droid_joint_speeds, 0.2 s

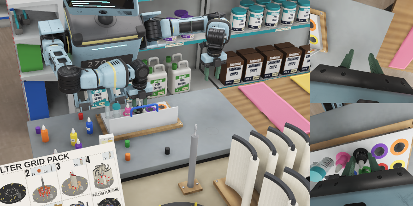R joints 117 1 -92 100 -93 88 -82, 389 78 51, 0 0 -100, -1 100 0, 37. L joints 148 80 -106 115 100 -100 35, 412 429 169, 0 0 -100, 0 100 0, 45. Torso joints 375. Base. Camera 1914 -425 1142, -78 30 -55, 34 94 2

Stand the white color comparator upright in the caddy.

[0.10, 0.00, 0.11, 0.01, 0.11, 0.09, 0.01, 0.66, 0.00, 0.00, 0.00, 0.00, 0.00, 0.00, 0.00, 0.59, 0.000, 0.000, 0.000, 0.00]
